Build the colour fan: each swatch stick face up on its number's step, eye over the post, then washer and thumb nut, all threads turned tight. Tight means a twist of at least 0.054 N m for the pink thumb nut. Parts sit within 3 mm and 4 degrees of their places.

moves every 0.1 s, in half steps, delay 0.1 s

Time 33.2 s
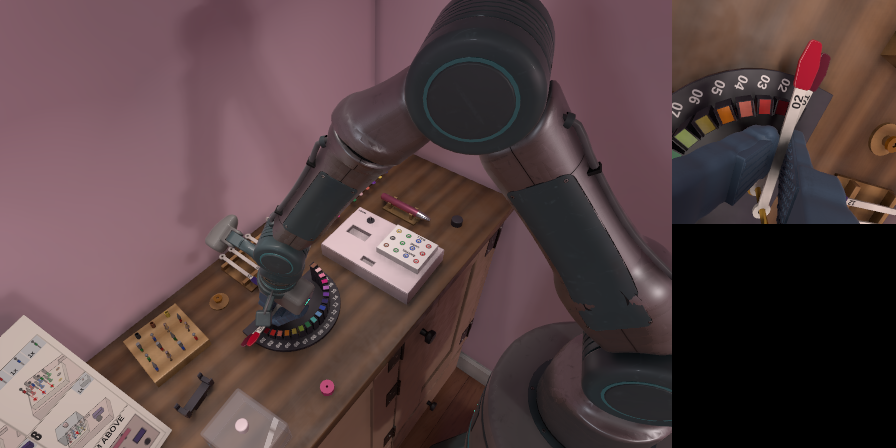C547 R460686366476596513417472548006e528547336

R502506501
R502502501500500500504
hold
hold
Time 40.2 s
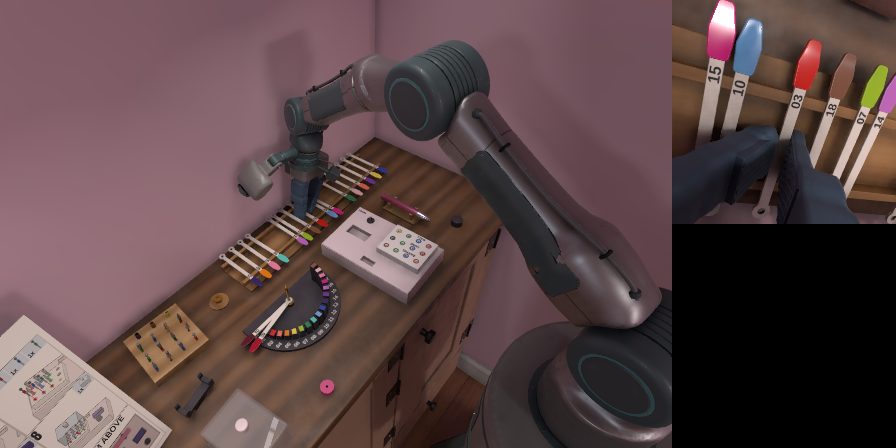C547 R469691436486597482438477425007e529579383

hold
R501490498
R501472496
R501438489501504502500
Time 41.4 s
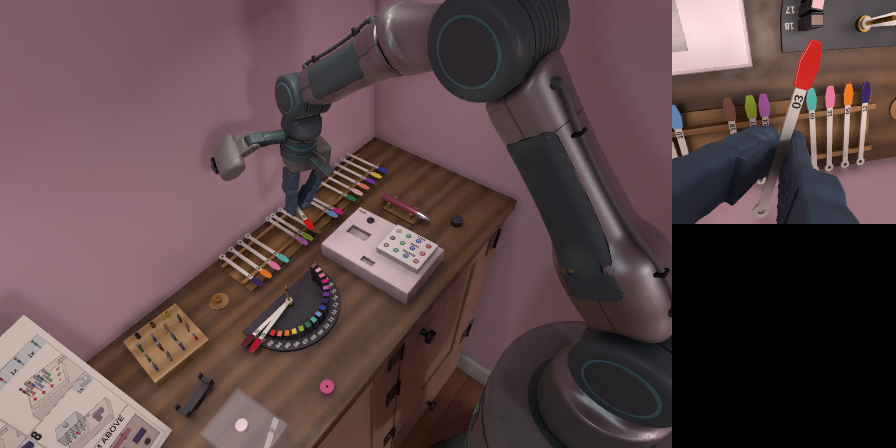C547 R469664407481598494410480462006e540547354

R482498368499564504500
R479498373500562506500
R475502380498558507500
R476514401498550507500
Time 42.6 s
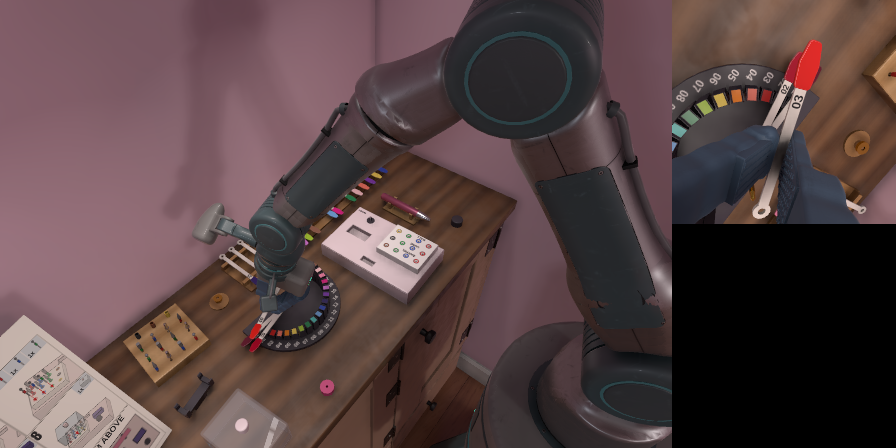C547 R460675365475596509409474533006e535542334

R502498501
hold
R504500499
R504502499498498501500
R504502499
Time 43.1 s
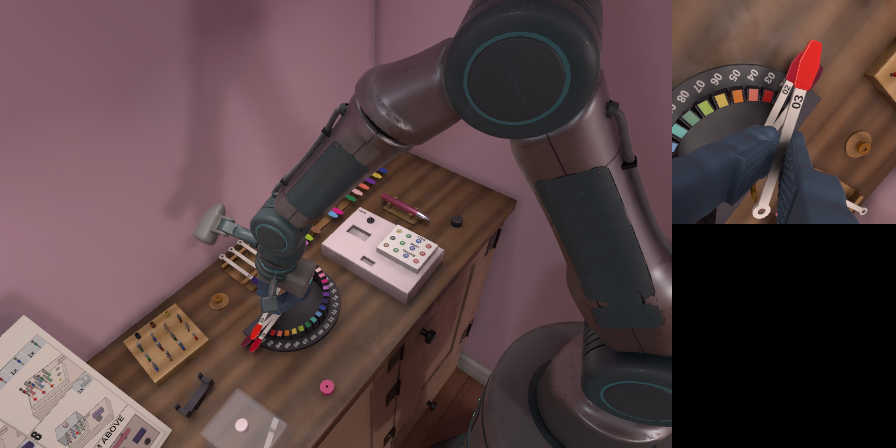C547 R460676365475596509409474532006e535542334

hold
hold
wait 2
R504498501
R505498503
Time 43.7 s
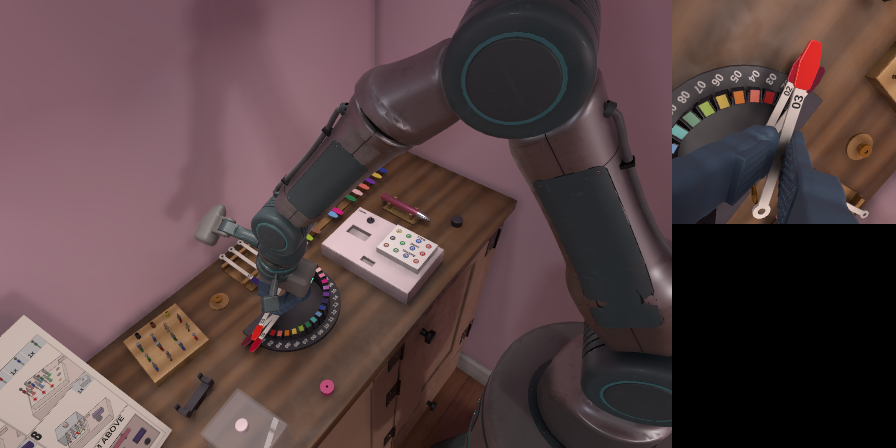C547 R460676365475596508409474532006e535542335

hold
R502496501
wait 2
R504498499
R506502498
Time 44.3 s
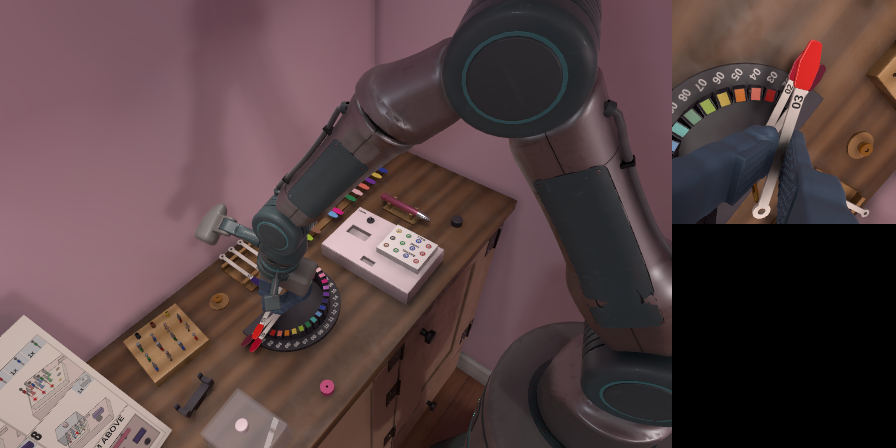C547 R461676365475596508409474532006e535542335

R508504498499500498500
R506506498
R502508499
R502508499
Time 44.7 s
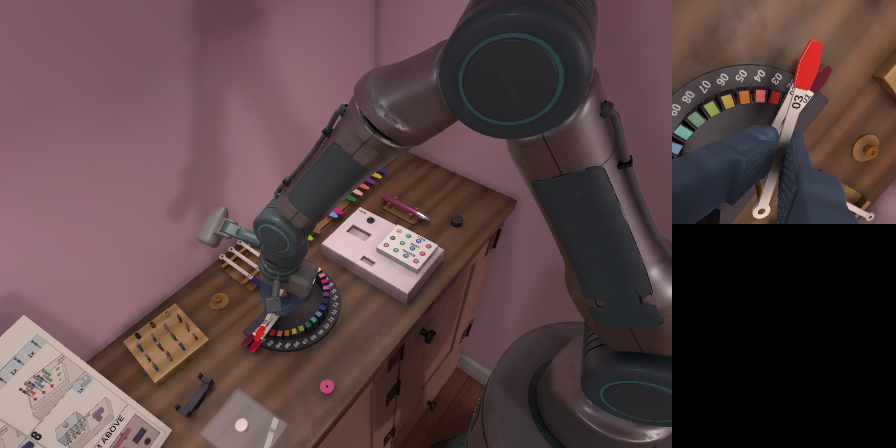C547 R461678365476597508409475532006e535543335

R502506499
R504504499
R504504499
R502502499
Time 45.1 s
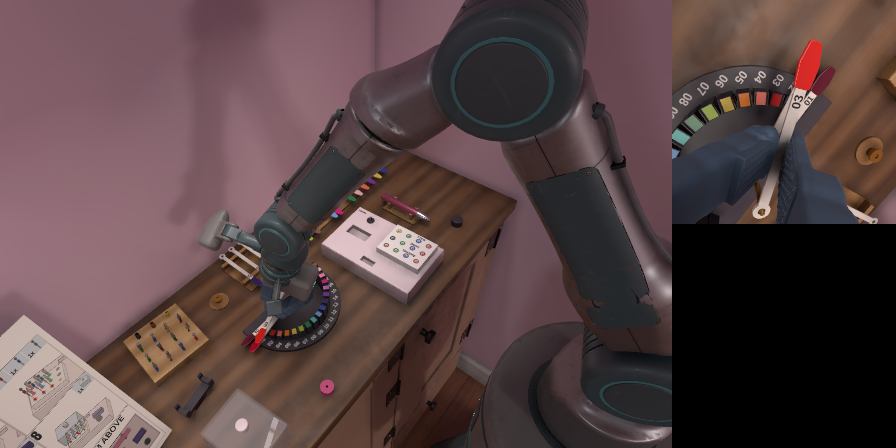C547 R461679365476597508409475532006e534543336

R502502499
hold
hold
hold
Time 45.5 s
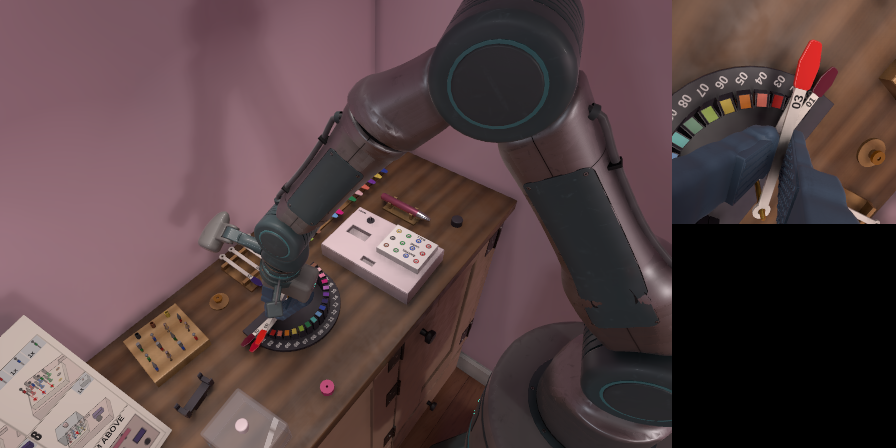C547 R461680365476597508409475532006e533544336

R502502499
R502510499
R502514499
R502514501
R504512501499500498500
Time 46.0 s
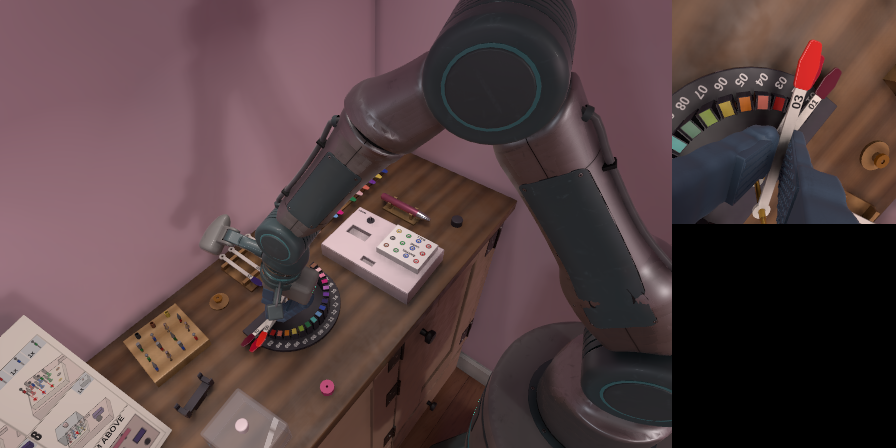C547 R461682365476597508409475532006e532545336

R504512499
R502514499497500497500
R502514499
R502508501499500498500
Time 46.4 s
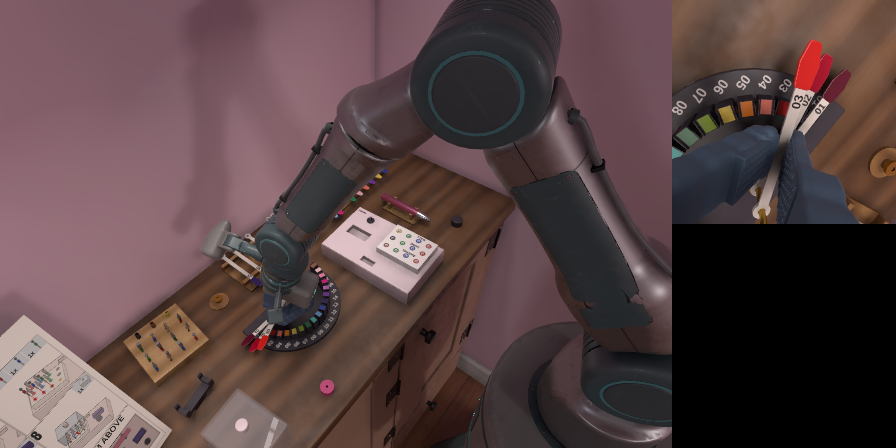C547 R461685365478597507408477532006e529547337

R504500499500500500504
R504498499500500500500
hold
hold
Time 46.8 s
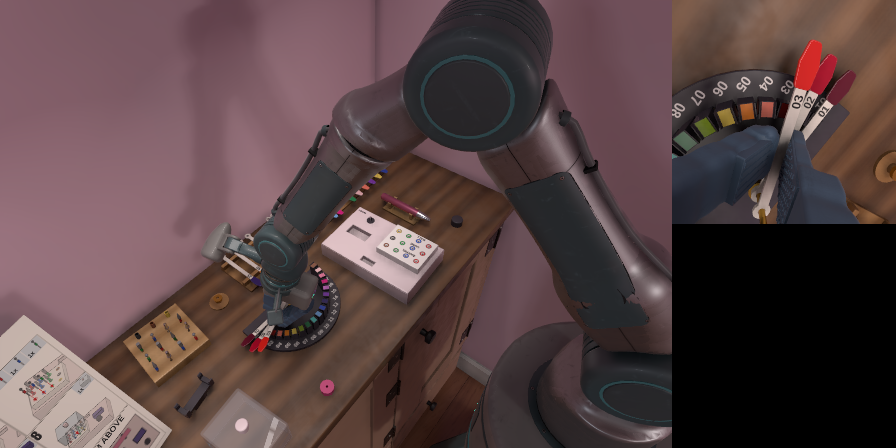C547 R462687365478597506408477532006e528547338

hold
hold
R502484499
R502468499
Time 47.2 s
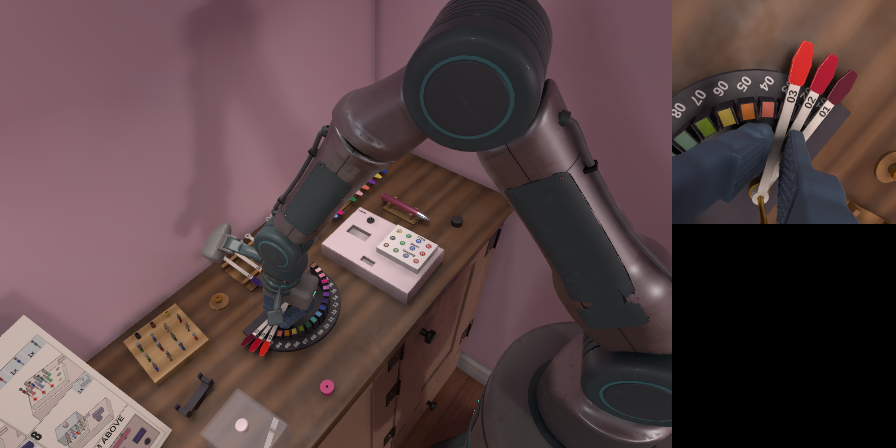C547 R462687365479597506408478532010e528547338

R502440499
R504420501
R509412510500496500500
R514418521499492498500
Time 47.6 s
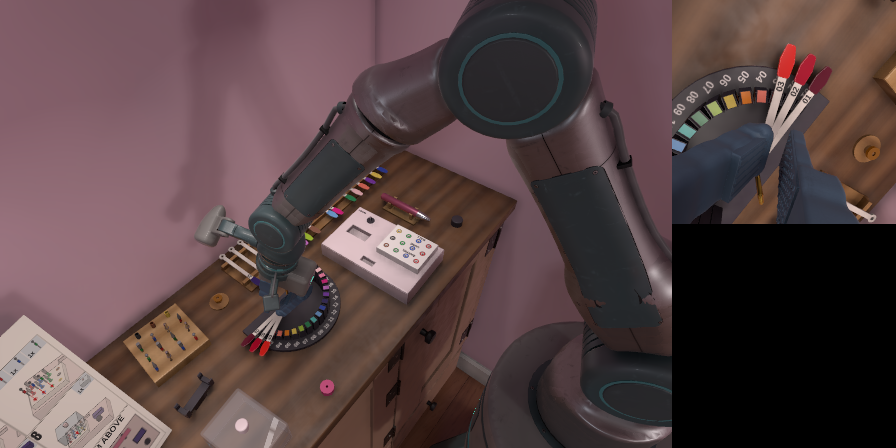C547 R462674365478597507408477532010e535543335

R523438540499486498500
R531462556501480498500
R543484578501474498500
R550494595501468496500
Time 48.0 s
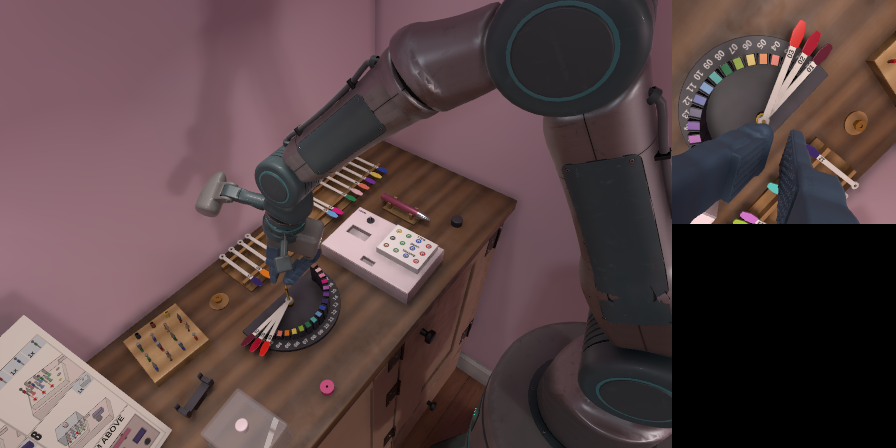C547 R467663374479598504405479521010e543538335

R555498608501462496500
R555498616501460498500
R554498618501458498500
R550498619501458498500
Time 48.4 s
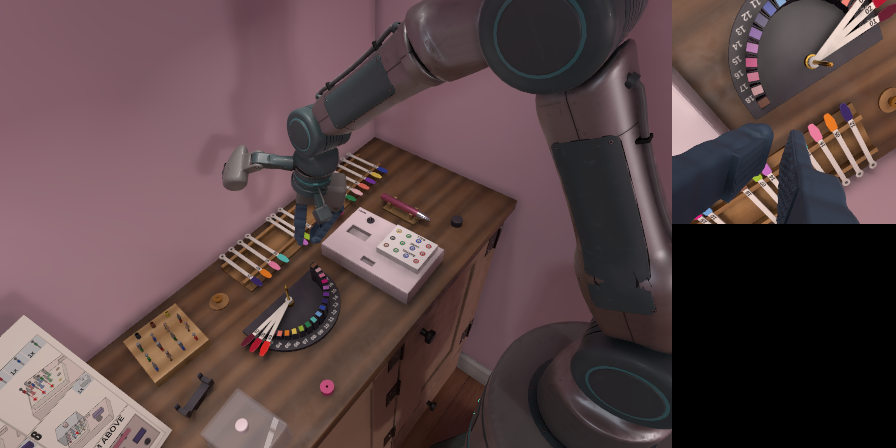C547 R477663397480598499402480494010e546540346

R545500618499458498500
R544498621500460500500
R542498621502460499500
R538498620502458499500
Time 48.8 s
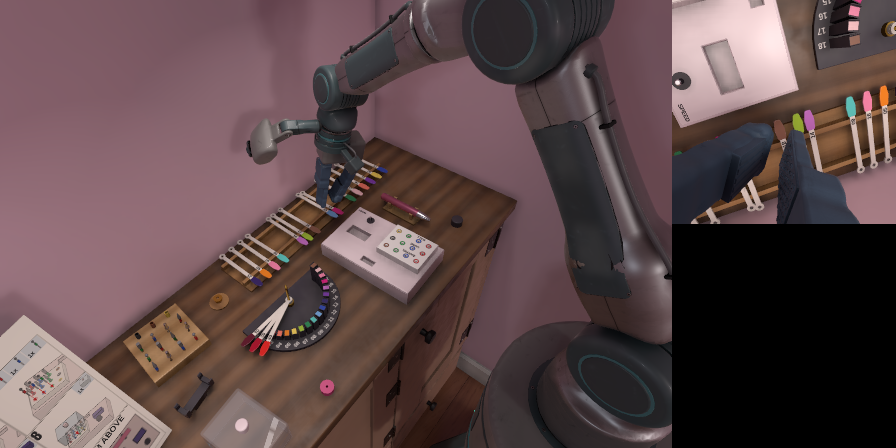C547 R486663422482598492408480466010e547547361

R531502620500458500500
R529508620501460502500
R527522617501462502500
R524536607501464502500
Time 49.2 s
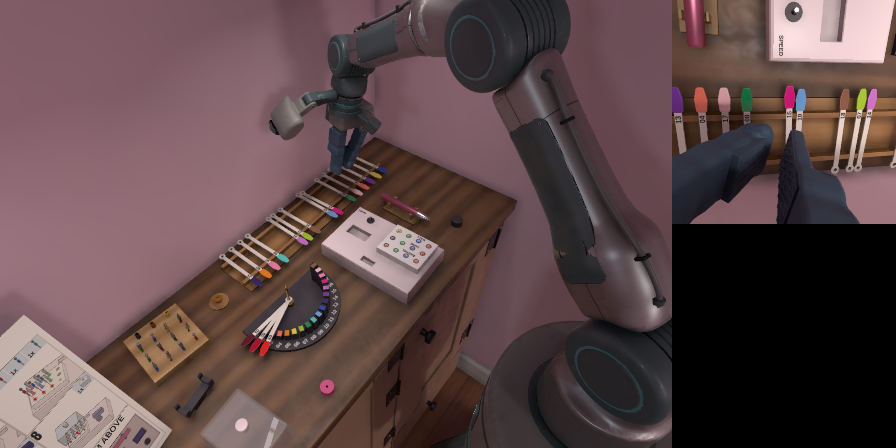C547 R493664448484598486423479440010e546560378

R517554589501470502500
R510564570501478502500
R506562546501486502500
R503554526502490501500
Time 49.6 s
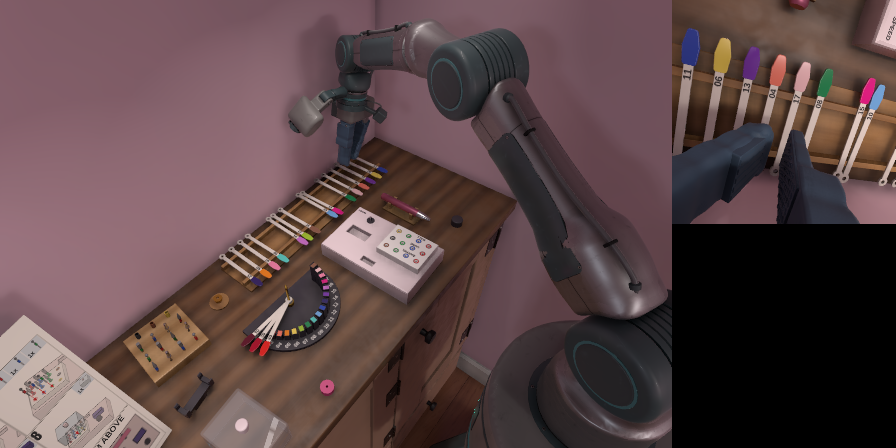C547 R496676466486597482437477426010e545581394

R501536510
R500520500
R501508498
hold
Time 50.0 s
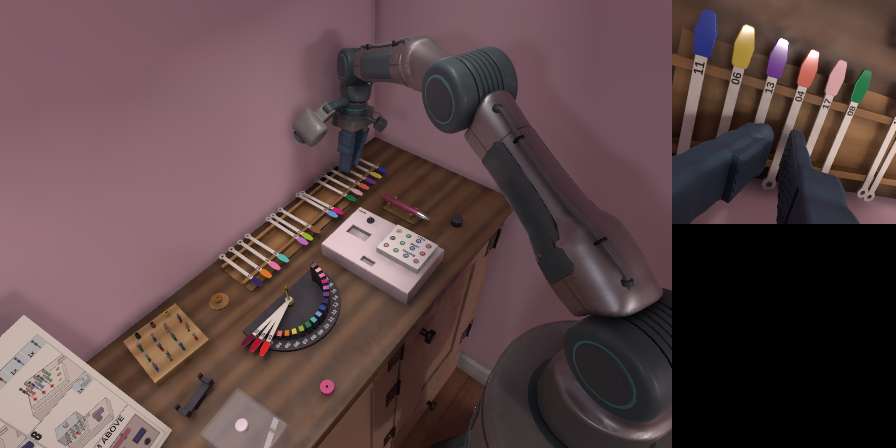C547 R496684468486597482439477424010e544589398

hold
R499496496
hold
hold
R499496496
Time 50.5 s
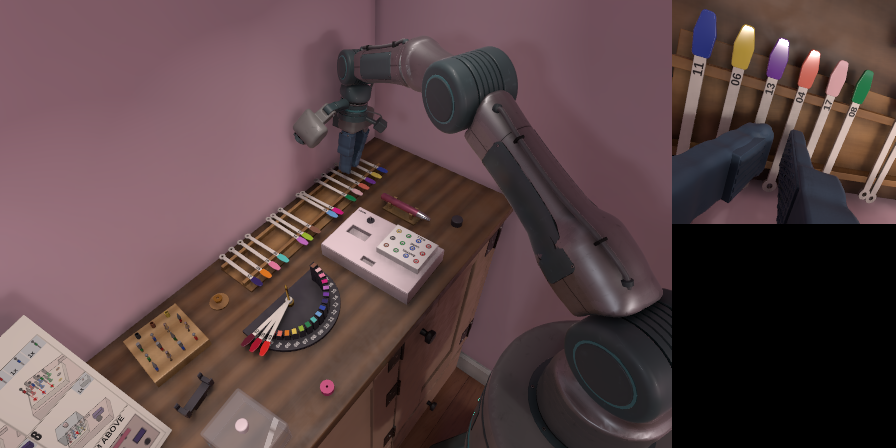C547 R496684468486597483439478424010e544589398

R498496494
hold
R498496494
hold
hold
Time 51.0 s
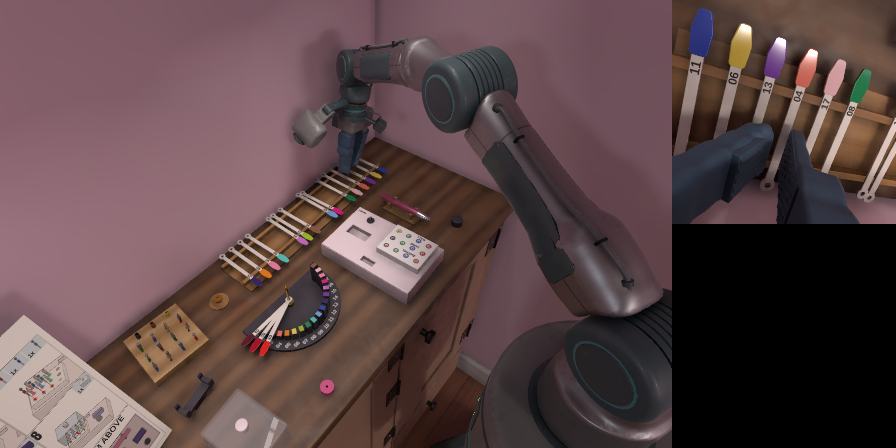C547 R496684468486597483439478424010e544588398

R510502499
R519508501
R524512504
R521512503
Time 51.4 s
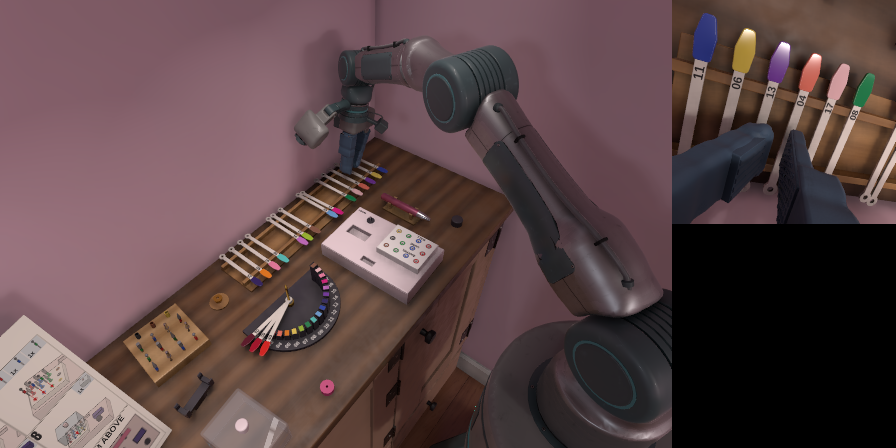C547 R498685468486597483439478424010e545588398

R515512500
R506512498
R508508506
R514502513
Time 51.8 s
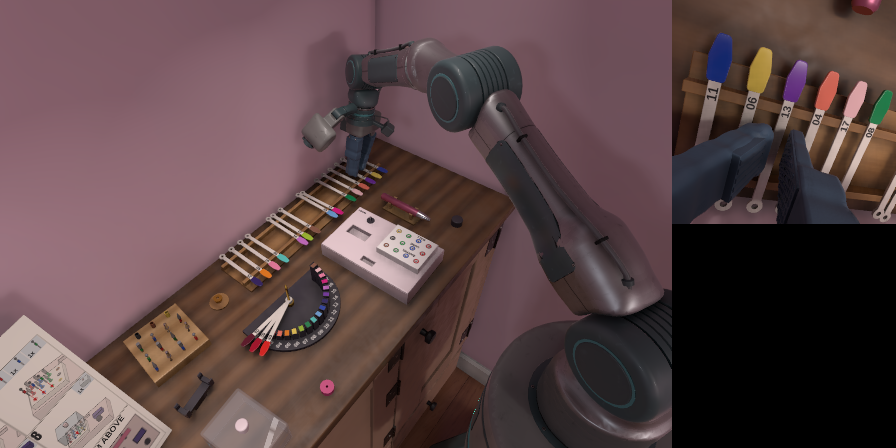C547 R501688469486597482439477424010e546589399

R513496509
R502492499
R480486489
R466482480500500500500
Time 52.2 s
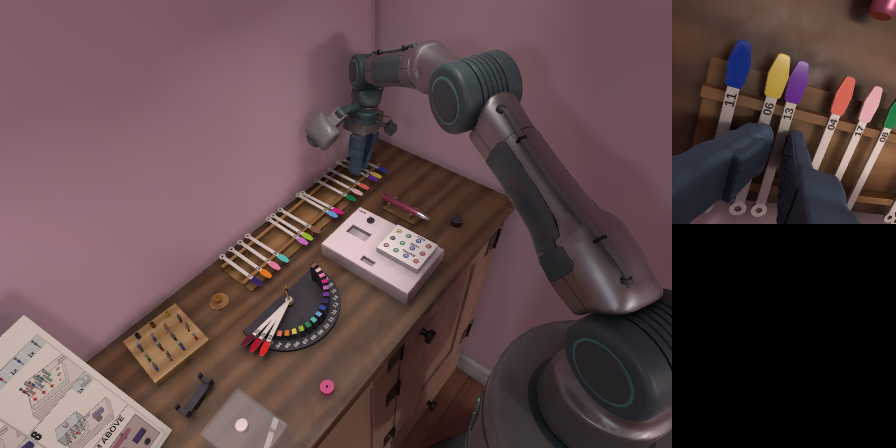C547 R502688471486597482439477424010e547591400

R457486472
R463496468
R477506477
R493512489
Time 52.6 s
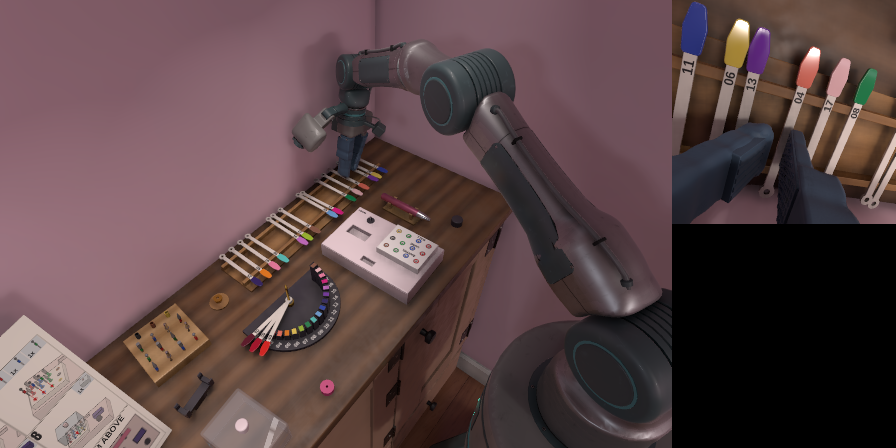C547 R495686467486597482439478424010e543589398

R499516498
R501518498
R499516498
R501514496
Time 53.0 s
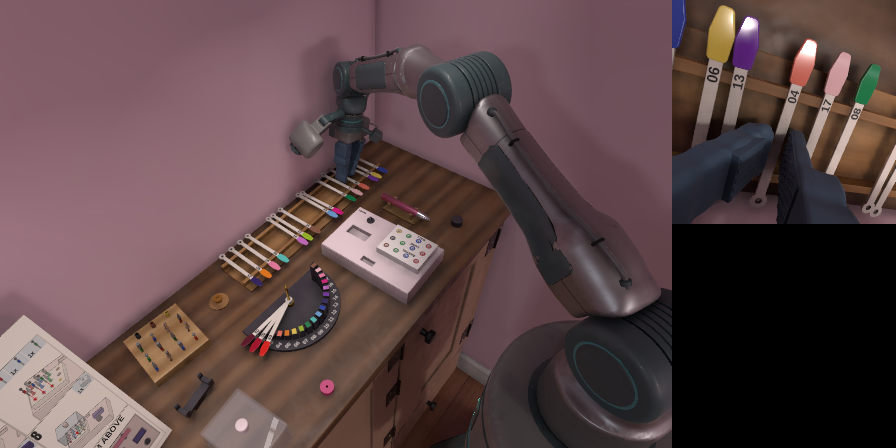C547 R494690466486597482439477424010e543591398

hold
R501502496500500500497
hold
hold
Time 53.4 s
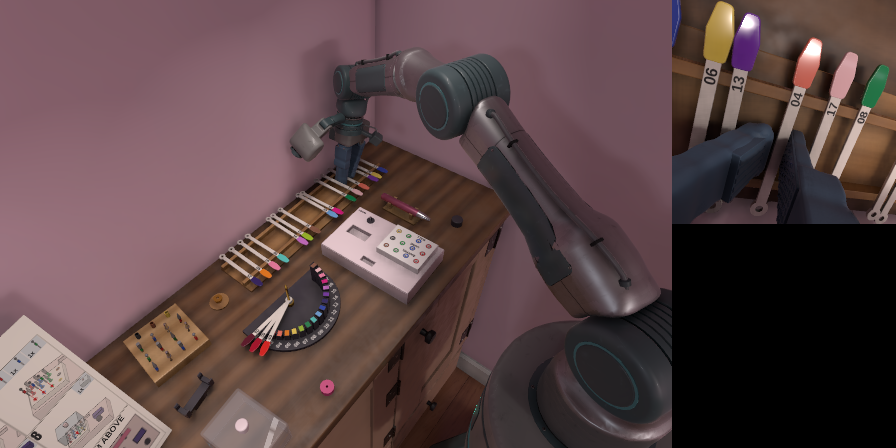C547 R494691466486597482439477424010e542592398

hold
hold
R501502496500500500497
hold
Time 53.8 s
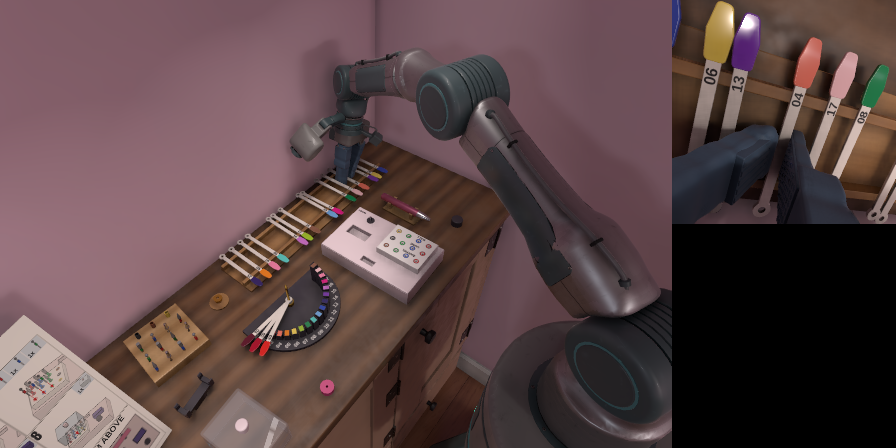C547 R494691466486597482439477424007e542592399

hold
R501490496
R501474496
R499444490502502499500
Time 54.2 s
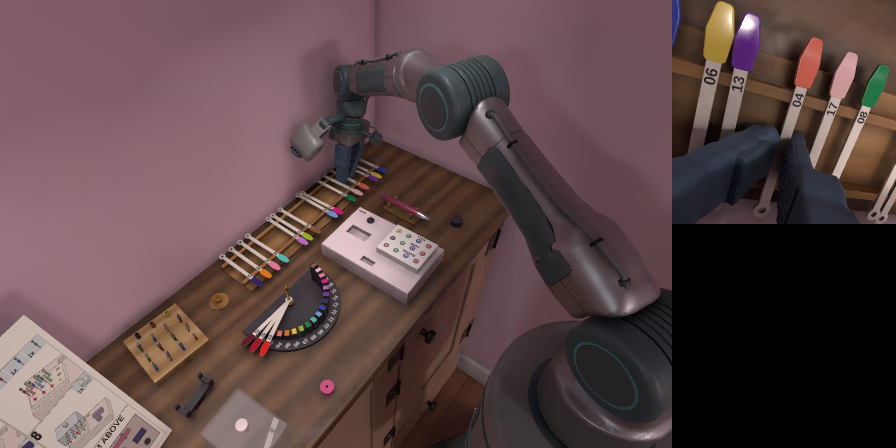C547 R494691466486597482439477424006e542592399

R499418480502504499500
R496402460502510499500
R495400441500516500500
R489414418500522500500
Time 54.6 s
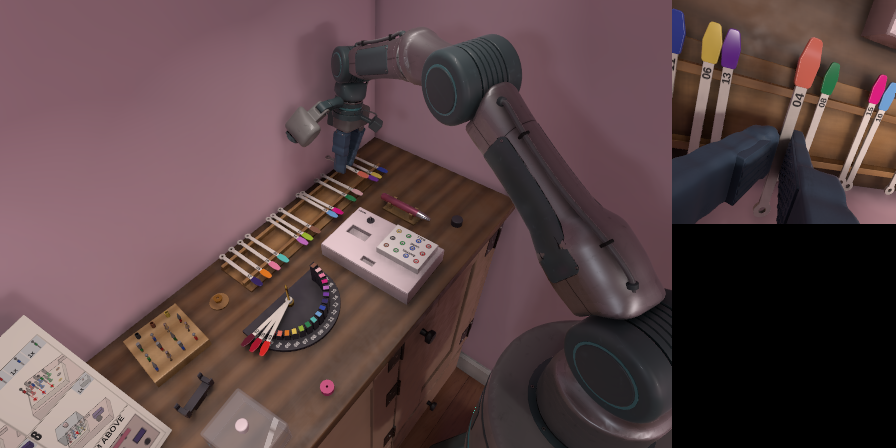C547 R493675461485598484435478427006e544575390

R486436398500526500500
R480462383500532500500
R476482376500536500500
R473494373500536500500
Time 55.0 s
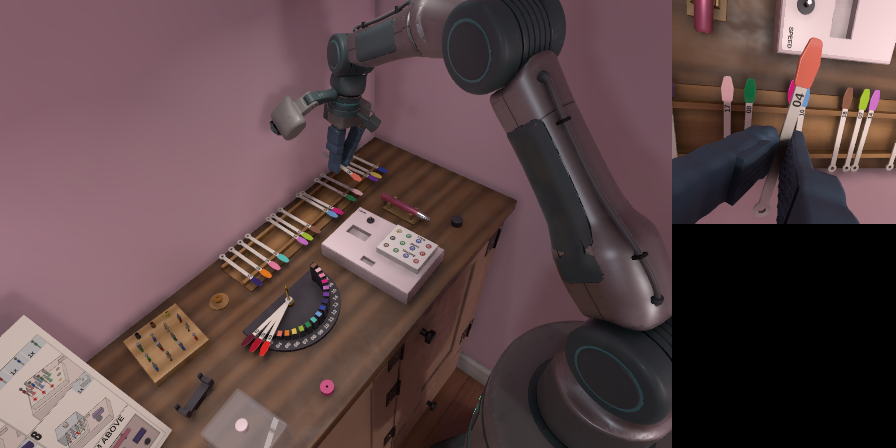C547 R490664443482598487423478439006e546559377

R469496374500536500500
R467496374499536502500
R463496373499536502500
R461498376499534502500
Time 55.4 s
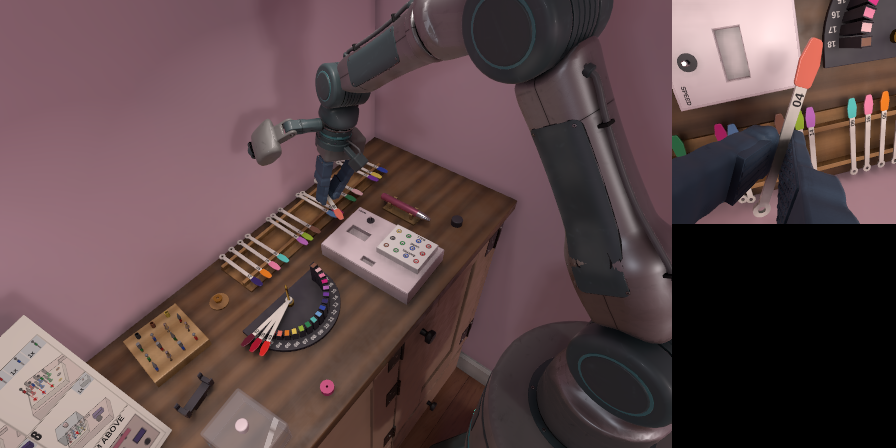C547 R484663417480598493410479462006e547546360

R457498377499534502500
R454498380497536505500
R452496380497536505500
R452498387497534505500
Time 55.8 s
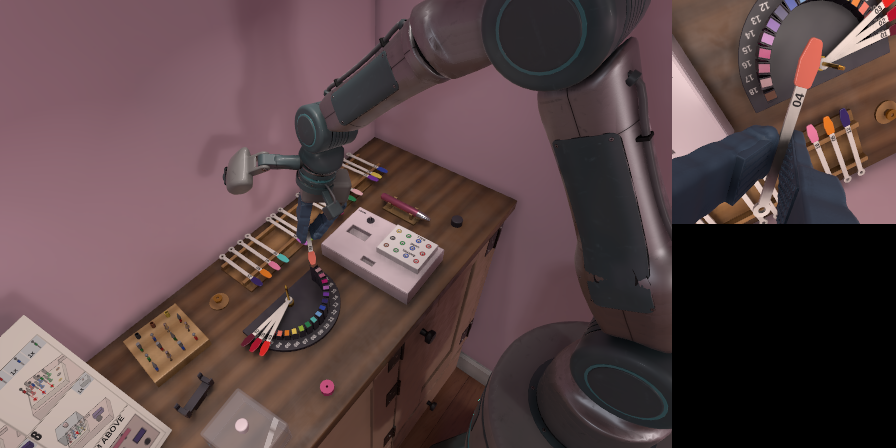C547 R475663392477597499404477486006e547540345

R454504396497530505500
R459518416497524505500
R468532432497520505500
R478542456497514505500
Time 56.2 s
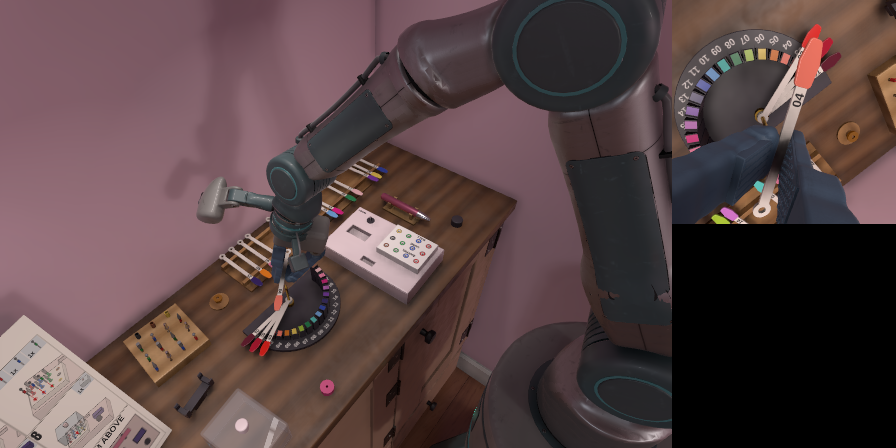C547 R466665371474597503404474508006e544538335

R489544472499508502500
R497534488
R501522496
hold
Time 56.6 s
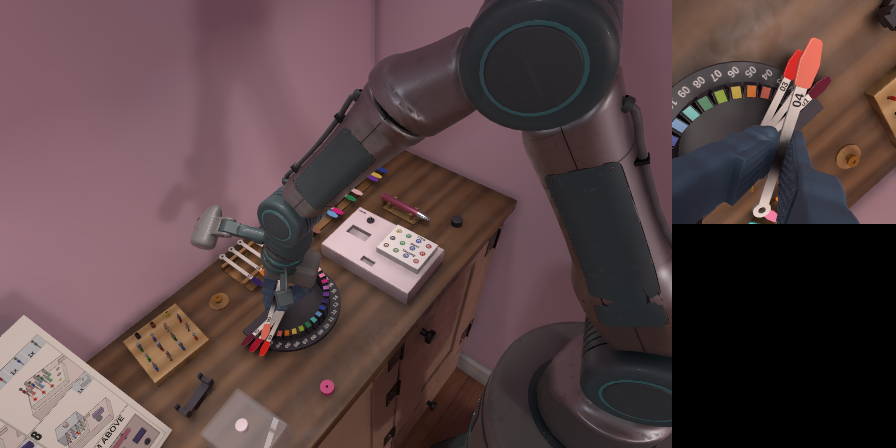C547 R462674364473596505405473515006e538541335

hold
hold
R502498499
hold
R503500503
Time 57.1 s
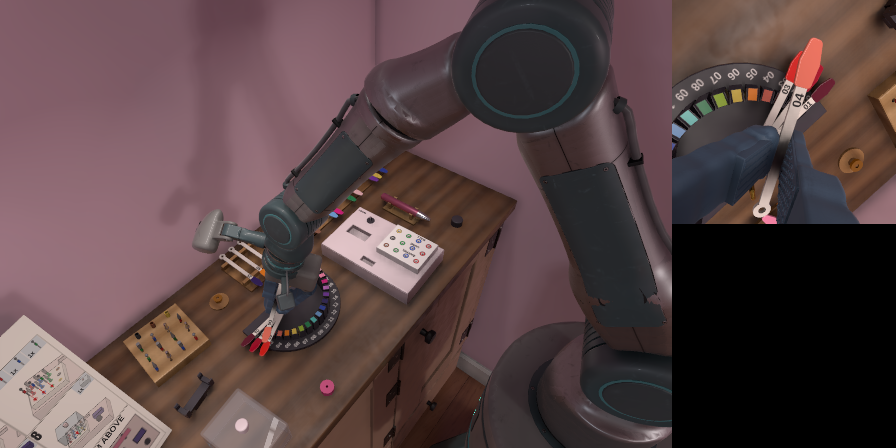C547 R462675364473596504405473515006e537541335

hold
hold
hold
R504498499
R508502498
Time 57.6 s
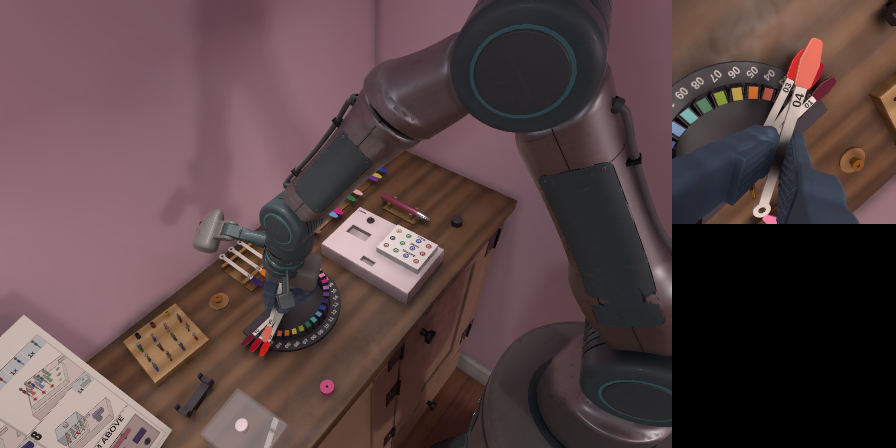C547 R462676364473596504405473515006e537542335

R510506499498500501500
R508508500
R504508501
R502508499
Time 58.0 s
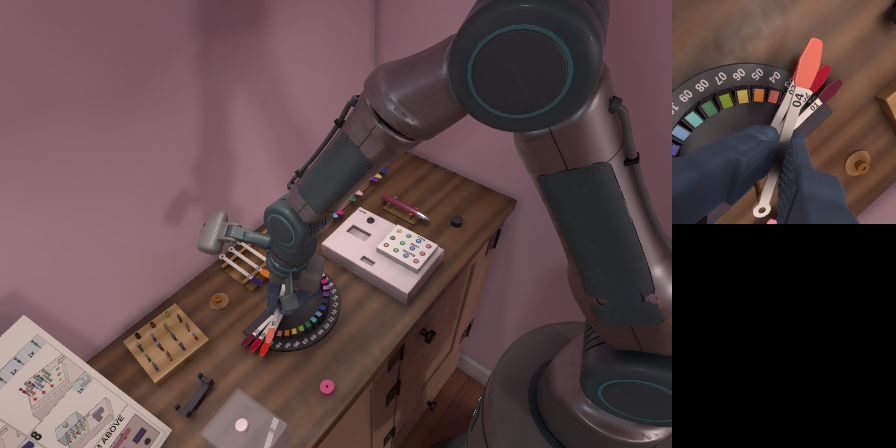C547 R463677364473596503405473515006e537542336

R502508499
R502506499
R504504499
R504502499
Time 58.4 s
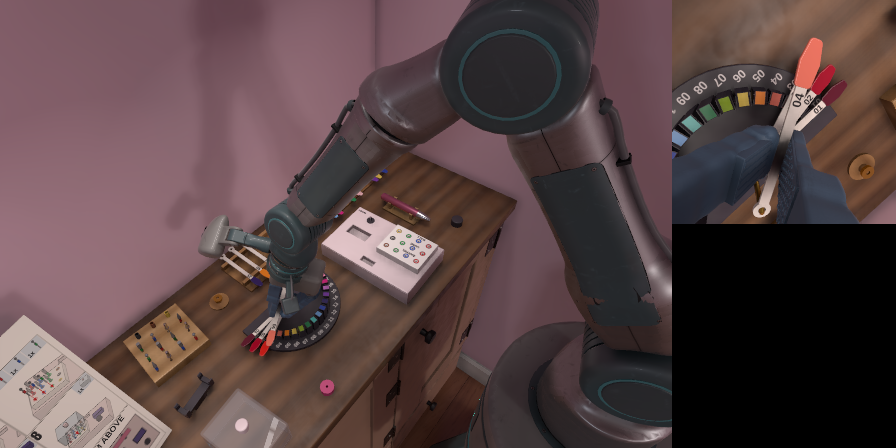C547 R463679364473596503405473515006e535543337

R502502499
R502502499
hold
hold
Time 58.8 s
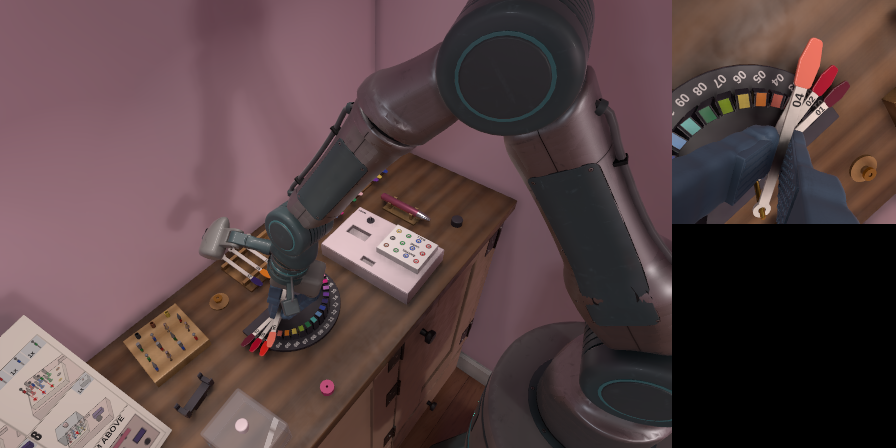C547 R463680364473596503405473515006e535543337

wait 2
R502502499
R502508499
R502512499
R502514501
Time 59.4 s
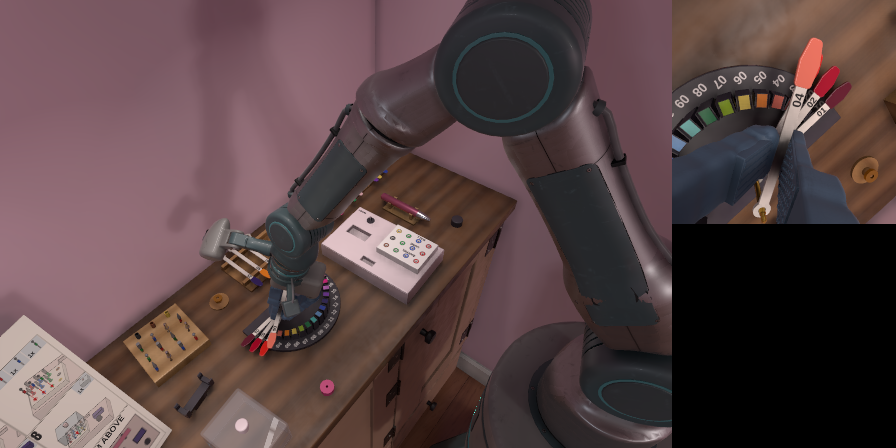C547 R463681364473596503405473515006e534544337

R502514501
R502512499
R502510499
R502510499
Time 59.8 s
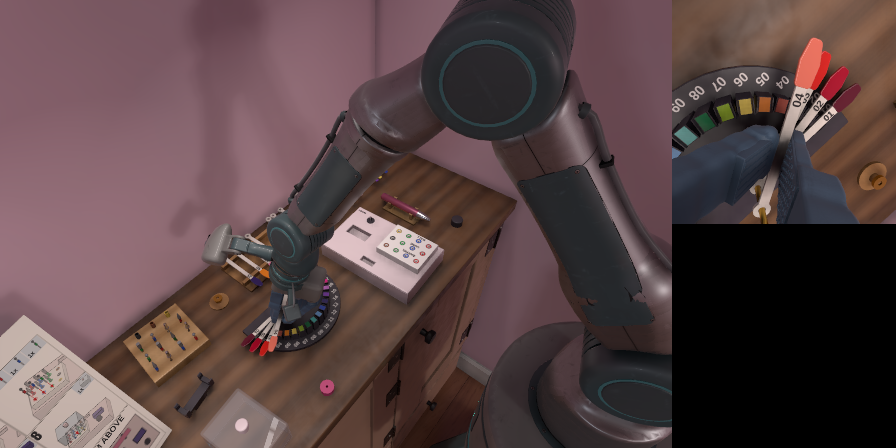C547 R463684364473596503405473515006e532545338

R502508499
R502502499501500502505
hold
R504496499500500500500
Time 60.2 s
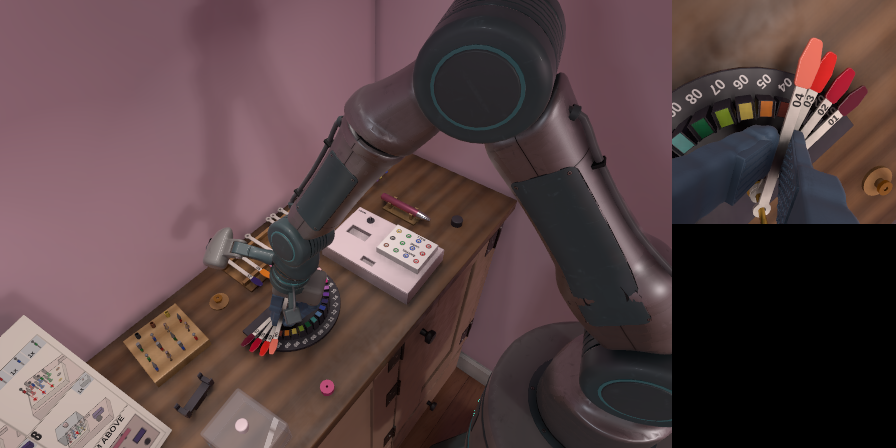C547 R463686364473596504405472515006e531546339

hold
R502498499
hold
hold
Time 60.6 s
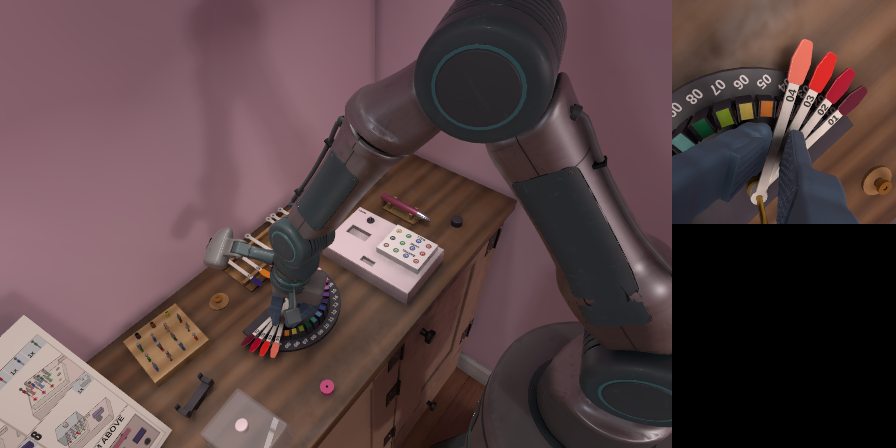C547 R463686364473596504405473515011e531546339

hold
R504484499
R502466501
R502440501
R502422501500498500500
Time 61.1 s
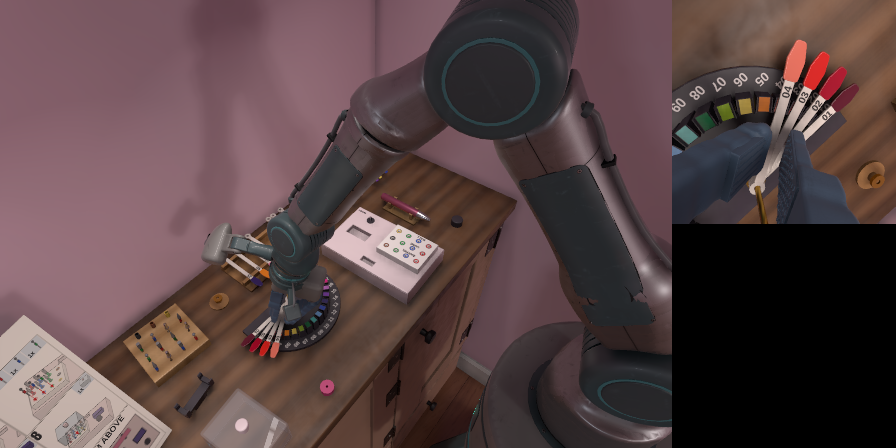C547 R463682364473596504405473515011e533545338

R499420511500492500500
R494434526501484498500
R485460547503470495500
R475482564502456493500
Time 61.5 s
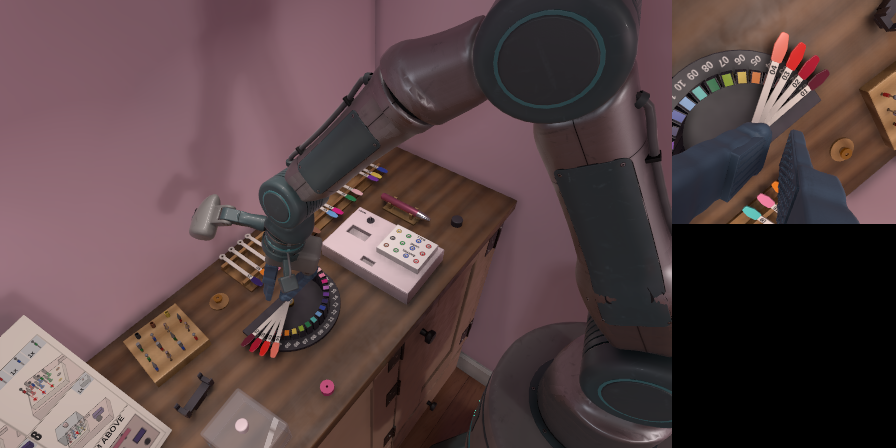C547 R462668368474596502404473507011e541539335

R464496584502440493500
R456500598502428493500
R448508601501424496500
R446520595499426498500
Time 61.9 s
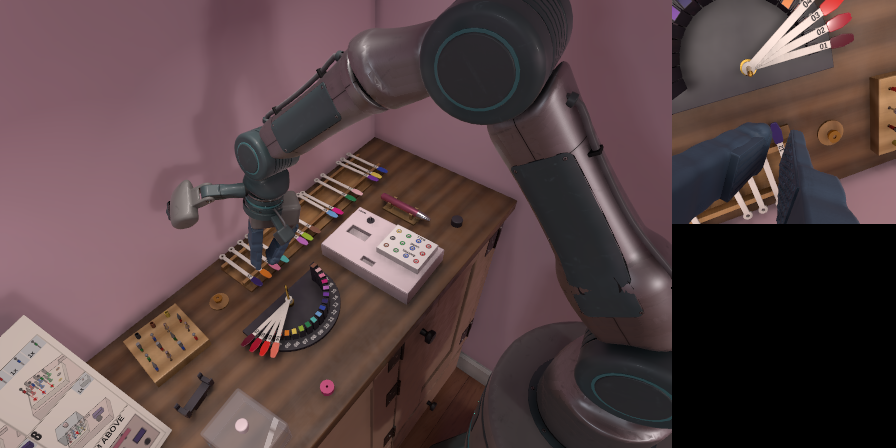C547 R454667386480598493409479463011e534547346

R450538579498438501500
R458552561499450502500
R471556539501466504500
R481552523501480504500
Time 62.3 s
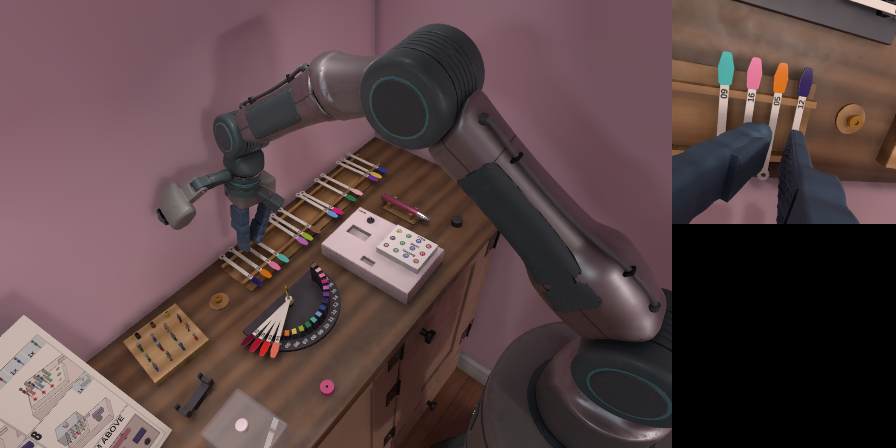C547 R444676401486598483433478430011e521564361

R492536510501492502500
R499524502
hold
hold
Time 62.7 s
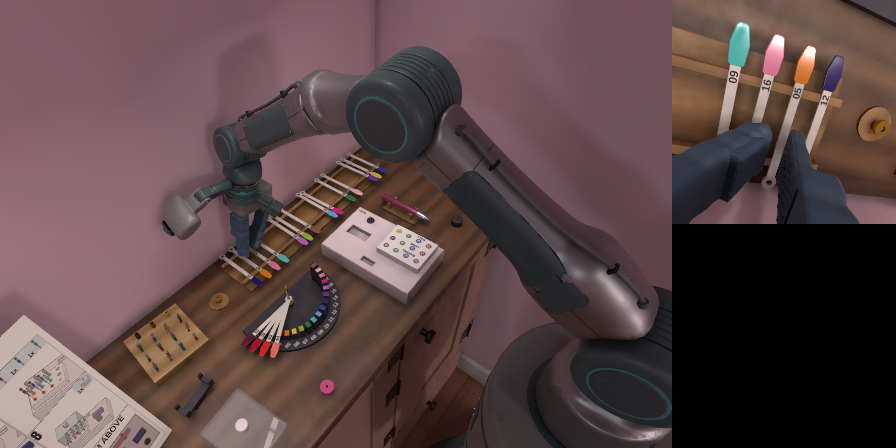C547 R442684403486597482437477426011e517572365

hold
hold
R511504501500498500500
R521508503
R528512505
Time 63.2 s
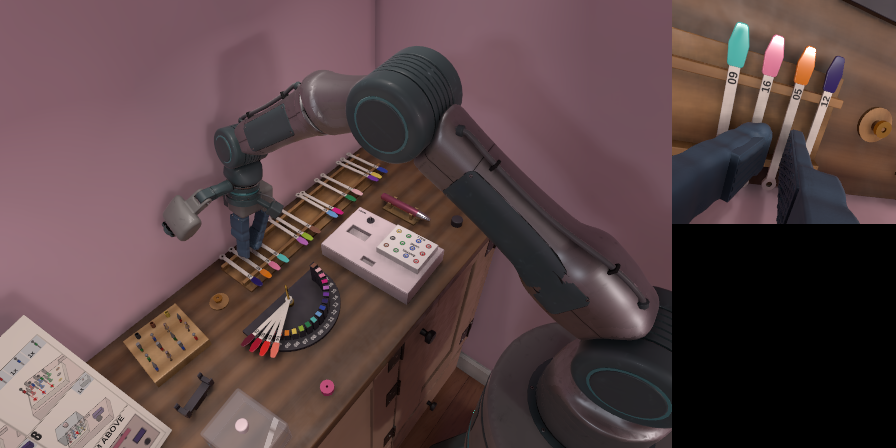C547 R442684403486597482437477425011e517572365

R526510506
R518512504
R509514502
R510510508
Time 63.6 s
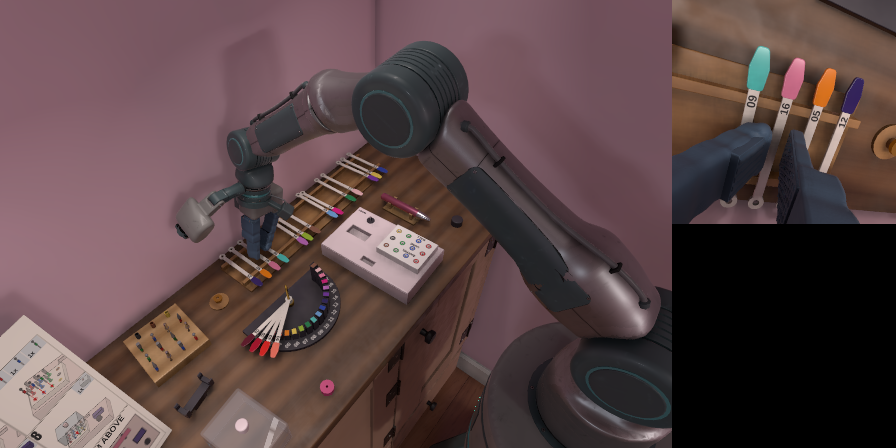C547 R447687405486597482438477425011e519572366

R515502517
R514496513
R505492503
R483486490
